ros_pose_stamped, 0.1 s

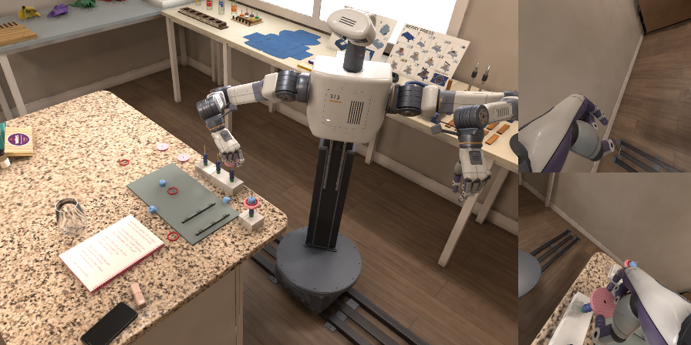R 311 -389 126, 1 -1 -100, 55 83 -1, 29, tips 15 17 110, 16 76 111, 6 45 63, -10 43 56, -22 42 51. L 490 350 281, 0 0 -100, -97 -25 0, 14, tips 15 -26 125, 15 -67 125, 6 -43 74, -10 -40 66, -21 -39 60. Base. Camera 1521 -50 1072, -77 -15 -62, -21 98 3
right_pose: {position: {x: 0.3112, y: -0.3890, z: 0.1259}, orientation: {x: 0.288, y: 0.958, z: -0.005, w: 0.005}}
right_gripper: {position: 0.0290}
right_thumb: {thumb_x: 0.0150, thumb_y: 0.0167, thumb_z: 0.1100}
right_index: {index_x: 0.0156, index_y: 0.0763, index_z: 0.1107}
right_middle: {middle_x: 0.0063, middle_y: 0.0453, middle_z: 0.0630}
right_ring: {ring_x: -0.0100, ring_y: 0.0431, ring_z: 0.0560}
right_little: {little_x: -0.0220, little_y: 0.0421, little_z: 0.0505}
left_pose: {position: {x: 0.4903, y: 0.3503, z: 0.2809}, orientation: {x: 0.792, y: -0.611, z: 0.000, w: 0.002}}
left_gripper: {position: 0.0143}
left_thumb: {thumb_x: 0.0150, thumb_y: -0.0261, thumb_z: 0.1245}
left_index: {index_x: 0.0152, index_y: -0.0673, index_z: 0.1251}
left_middle: {middle_x: 0.0061, middle_y: -0.0435, middle_z: 0.0741}
left_ring: {ring_x: -0.0098, ring_y: -0.0404, ring_z: 0.0664}
left_little: {little_x: -0.0210, little_y: -0.0395, little_z: 0.0595}
base: {forward: 0.0000, left: 0.0000, turn_left: 0.000}

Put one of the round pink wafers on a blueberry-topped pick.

right_pose: {position: {x: 0.3113, y: -0.3890, z: 0.1062}, orientation: {x: 0.288, y: 0.957, z: -0.006, w: 0.005}}
right_gripper: {position: 0.0263}
right_thumb: {thumb_x: 0.0150, thumb_y: 0.0187, thumb_z: 0.1097}
right_index: {index_x: 0.0155, index_y: 0.0742, index_z: 0.1102}
right_middle: {middle_x: 0.0063, middle_y: 0.0454, middle_z: 0.0630}
right_ring: {ring_x: -0.0101, ring_y: 0.0433, ring_z: 0.0559}
right_little: {little_x: -0.0216, little_y: 0.0421, little_z: 0.0504}
left_gripper: {position: 0.0140}
left_thumb: {thumb_x: 0.0149, thumb_y: -0.0260, thumb_z: 0.1245}
left_index: {index_x: 0.0151, index_y: -0.0669, index_z: 0.1250}
left_middle: {middle_x: 0.0060, middle_y: -0.0437, middle_z: 0.0743}
left_ring: {ring_x: -0.0101, ring_y: -0.0397, ring_z: 0.0657}
left_little: {little_x: -0.0207, little_y: -0.0397, little_z: 0.0593}
base: {forward: -0.0001, left: -0.0001, turn_left: 0.000}
